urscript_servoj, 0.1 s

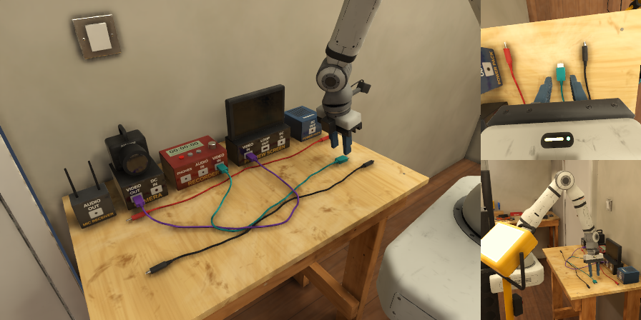R joints 11 35 125 -39 24 123, 469 -137 53, -3 -25 -97, -99 12 0, 35. Torso joints 547. Base. Camera 36 528 500, 68 -50 -53, -62 -78 -6
servoj([0.1912, 0.6083, 2.1829, -0.6866, 0.4140, 2.1416])
rq_move(175)
set_torso([0.547])
set_base([0.000, 0.000, 0.0000])

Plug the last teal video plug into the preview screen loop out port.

servoj([0.1972, 0.6146, 2.1818, -0.6993, 0.4154, 2.1741])
